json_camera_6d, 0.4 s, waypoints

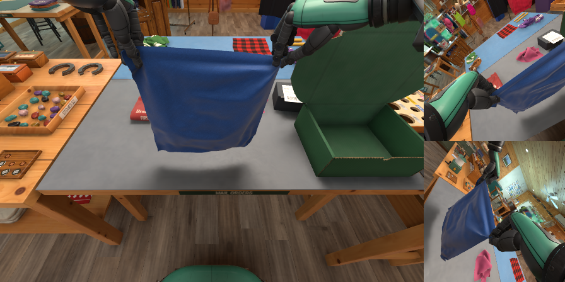R 134 -156 343, -19 30 93, -86 -52 -1, 0, tips 14 43 124, 19 52 126, 4 50 125, -13 47 122, -28 49 109. L -142 -158 340, 9 64 76, -6 76 -64, 0, tips 15 -43 125, 23 -51 126, 5 -49 125, -12 -47 122, -28 -49 109. Base. Head 0 43. Camera 501, 0 -65 -76
{"right": {"position": [0.134, -0.156, 0.343], "rotation": [-0.478, 0.801, -0.361, -0.857, -0.516, -0.010], "gripper": 0.000, "thumb": [0.014, 0.043, 0.124], "index": [0.019, 0.052, 0.126], "middle": [0.004, 0.050, 0.125], "ring": [-0.013, 0.047, 0.122], "little": [-0.028, 0.049, 0.109]}, "left": {"position": [-0.142, -0.158, 0.340], "rotation": [0.994, -0.011, -0.113, -0.064, 0.764, -0.642], "gripper": 0.000, "thumb": [0.015, -0.043, 0.125], "index": [0.023, -0.051, 0.126], "middle": [0.005, -0.049, 0.125], "ring": [-0.012, -0.047, 0.122], "little": [-0.028, -0.049, 0.109]}, "base": [0.000, 0.000, 0.000], "head": [-0.001, 0.749]}

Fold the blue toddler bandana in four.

{"right": {"position": [0.134, -0.157, 0.343], "rotation": [-0.478, 0.801, -0.361, -0.857, -0.515, -0.009], "gripper": 0.000, "thumb": [0.017, 0.063, 0.116], "index": [0.019, 0.038, 0.120], "middle": [0.005, 0.044, 0.122], "ring": [-0.013, 0.047, 0.122], "little": [-0.028, 0.049, 0.109]}, "left": {"position": [-0.143, -0.158, 0.340], "rotation": [0.994, -0.006, -0.108, -0.065, 0.761, -0.645], "gripper": 0.000, "thumb": [0.018, -0.065, 0.116], "index": [0.020, -0.038, 0.121], "middle": [0.004, -0.043, 0.123], "ring": [-0.012, -0.048, 0.122], "little": [-0.027, -0.050, 0.109]}, "base": [0.000, 0.000, 0.000], "head": [-0.002, 0.749]}
